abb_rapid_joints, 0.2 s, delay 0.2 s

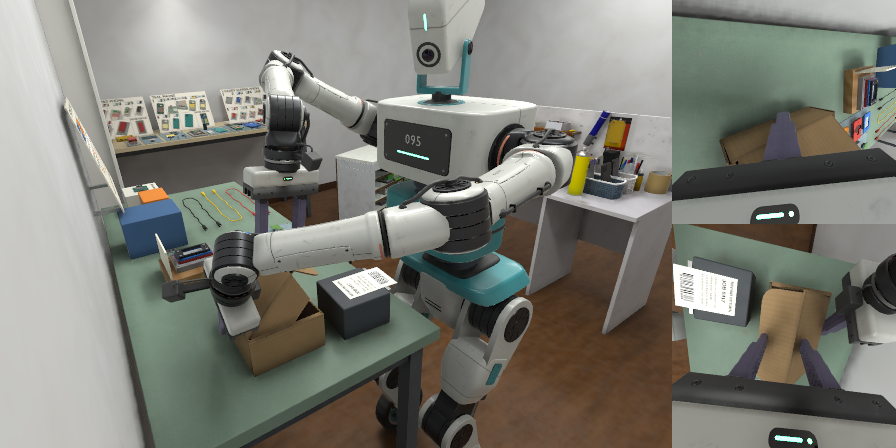R joints 121 9 -112 86 -65 75 -21, 483 -3 169, 14 0 -99, 99 -1 14, 59. L joints 89 15 -101 50 -52 63 24, 608 0 54, 0 -58 -82, -1 -82 58, 0. Torso joints 347. Base. Camera 740 620 519, -48 -78 -41, -84 54 -4
T_ROB_R: MoveAbsJ [121.2,8.7,-111.7,85.6,-64.9,75.3,-20.5], vmax, fine, tool0;
T_ROB_R: g_MoveTo 58.7;
T_ROB_L: MoveAbsJ [88.7,14.7,-100.7,49.8,-51.7,63.2,24.0], vmax, fine, tool0;
T_ROB_L: g_MoveTo 0.0;
Set_torso [347.0];
Set_base [0.0,0.0,0.0];

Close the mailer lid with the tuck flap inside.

T_ROB_R: MoveAbsJ [123.5,8.1,-117.8,96.1,-75.7,63.9,-8.9], vmax, fine, tool0;
T_ROB_R: g_MoveTo 58.0;
T_ROB_L: MoveAbsJ [88.8,14.9,-100.7,50.1,-51.7,63.3,24.1], vmax, fine, tool0;
Set_base [0.0,-0.1,0.0];
